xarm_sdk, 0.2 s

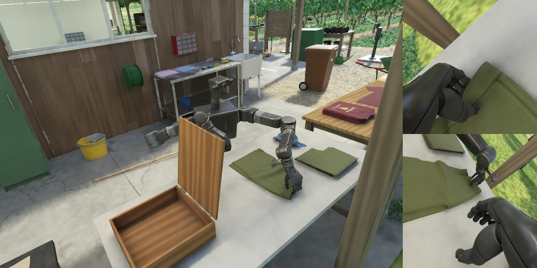R 386 -94 233, 1 0 -100, 59 81 1, 65, tips 15 7 124, 21 87 125, 4 87 125, -13 87 122, -28 89 109. L 648 219 17, -14 -5 -99, -95 -29 14, 18, tips 15 -30 125, 21 -70 125, 3 -56 126, -12 -57 122, -28 -54 110. Base. Camera 1541 -492 982, -86 21 -47, 29 95 -9
right.set_servo_cartesian([385.7, -94.4, 232.9, 179.7, 0.2, 143.9])
right.set_gripper_position(573)
right.move_thumb(14.7, 7.2, 124.0)
right.move_index(21.0, 86.8, 125.3)
right.move_middle(4.4, 87.0, 125.5)
right.move_ring(-12.9, 87.5, 121.9)
right.move_little(-27.8, 89.3, 109.2)
left.set_servo_cartesian([648.4, 219.1, 17.3, 171.7, -0.3, -72.9])
left.set_gripper_position(161)
left.move_thumb(14.7, -29.9, 124.5)
left.move_index(20.8, -70.0, 124.8)
left.move_middle(3.5, -56.2, 125.7)
left.move_ring(-12.3, -56.9, 121.6)
left.move_little(-28.1, -53.8, 109.6)
base.move(0.0, 0.0, 0.0)

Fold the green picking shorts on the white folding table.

right.set_servo_cartesian([385.9, -94.4, 232.8, 179.8, 0.3, 143.9])
right.set_gripper_position(570)
right.move_index(20.9, 86.3, 125.2)
right.move_middle(4.4, 87.1, 125.5)
right.move_ring(-12.9, 87.6, 121.9)
right.move_little(-27.6, 88.9, 109.4)
left.set_servo_cartesian([644.6, 217.9, 13.2, 170.6, -0.1, -73.0])
left.set_gripper_position(4)
left.move_thumb(14.7, -35.3, 124.5)
left.move_index(20.8, -67.1, 125.8)
left.move_middle(4.0, -50.3, 125.8)
left.move_ring(-12.3, -51.9, 121.6)
left.move_little(-27.1, -48.7, 109.6)
base.move(0.0, 0.1, 0.0)
